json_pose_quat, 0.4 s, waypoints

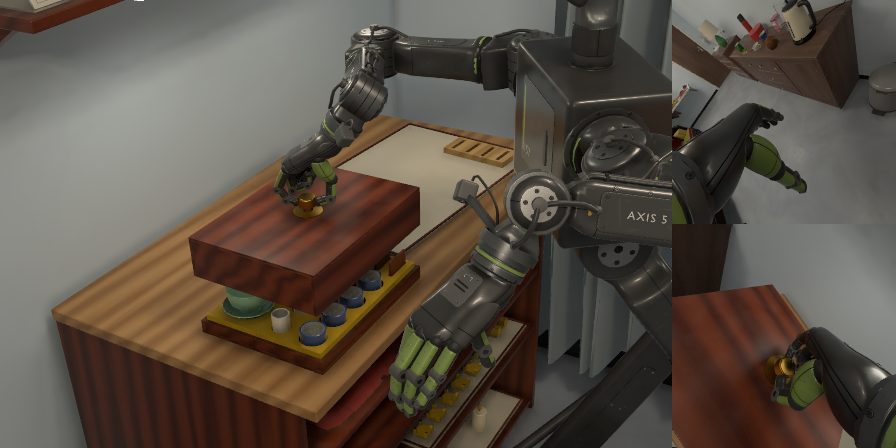R 463 -121 1002, 0 1 -100, 97 -23 0, 14, tips 17 26 107, 17 66 109, 6 45 63, -10 42 56, -22 41 51. L 342 489 1097, 0 0 -100, -92 -38 0, 96, tips 15 12 123, 21 -106 124, 4 -106 125, -13 -107 122, -28 -104 102. Base. Camera 497 1296 1750, -5 -87 -49, -99 9 -6
{"right": {"position": [0.463, -0.121, 1.002], "rotation": [0.004, -0.784, -0.621, -0.003], "gripper": 0.014, "thumb": [0.017, 0.026, 0.107], "index": [0.017, 0.066, 0.109], "middle": [0.006, 0.045, 0.063], "ring": [-0.010, 0.042, 0.056], "little": [-0.022, 0.041, 0.051]}, "left": {"position": [0.342, 0.489, 1.097], "rotation": [0.000, 0.832, -0.555, 0.000], "gripper": 0.096, "thumb": [0.015, 0.012, 0.123], "index": [0.021, -0.106, 0.124], "middle": [0.004, -0.106, 0.125], "ring": [-0.013, -0.107, 0.122], "little": [-0.028, -0.104, 0.102]}, "base": [0.000, 0.000, 0.000]}

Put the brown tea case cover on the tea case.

{"right": {"position": [0.463, -0.123, 0.966], "rotation": [0.004, -0.781, -0.624, -0.002], "gripper": 0.000, "thumb": [0.018, 0.037, 0.102], "index": [0.019, 0.053, 0.102], "ring": [-0.011, 0.042, 0.056], "little": [-0.021, 0.041, 0.051]}, "left": {"position": [0.341, 0.489, 1.097]}, "base": [0.000, 0.000, 0.001]}
